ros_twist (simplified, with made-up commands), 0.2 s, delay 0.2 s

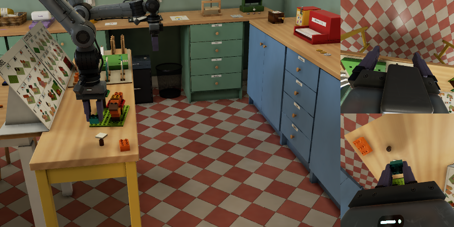R 246 -595 849, 0 0 -100, -99 13 0, 31. L 495 170 894, 0 0 -100, 0 -100 0, 94. Base. Camera 416 -1845 1389, 6 91 -40, 100 -9 -4

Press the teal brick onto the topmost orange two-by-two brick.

right_twist: {linear: {x: 0.070, y: 0.223, z: 0.066}, angular: {x: 0.00, y: 0.00, z: 0.00}}
right_gripper: {position: 0.022}
left_twist: {linear: {x: 0.000, y: 0.000, z: 0.000}, angular: {x: 0.00, y: 0.00, z: 0.00}}
left_gripper: {position: 0.094}
cmd_vel: {linear: {x: 0.000, y: 0.000}, angular: {z: 0.00}}
